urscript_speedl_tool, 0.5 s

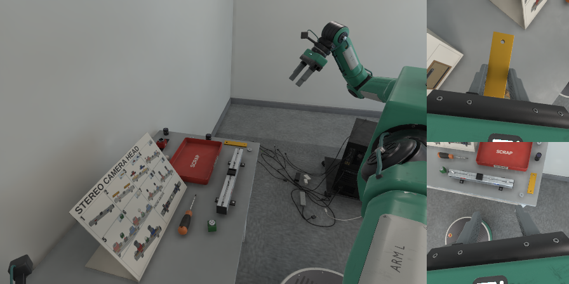R 333 317 961, -56 83 -5, -11 -1 99, 60. L -281 530 199, -10 90 43, 97 0 22, 35. Base. Camera 744, 0 54 84, 100 1 0

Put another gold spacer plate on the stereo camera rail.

speedl(in_tool([0.000, 0.001, 0.001, 0.00, 0.00, 0.00]), a=5) # right
rq_move(117) # right
speedl(in_tool([0.001, 0.000, 0.001, 0.00, 0.00, 0.00]), a=5) # left
rq_move(196) # left
set_base([0.088, -0.302, 0.484])
